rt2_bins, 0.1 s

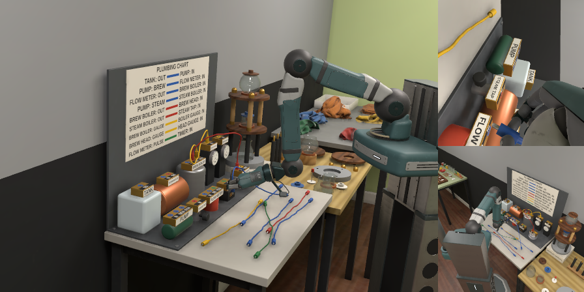R 544 -186 115, 46 -72 -51, 88 47 12, 2, tips 18 34 106, 18 57 108, 7 45 63. Base. Camera 1060 1523 777, -25 -93 -27, -97 24 6

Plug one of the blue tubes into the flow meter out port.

0 135 115 130 114 128 128 254 128 128 128 128 128 128 128 128 128 128 128 128
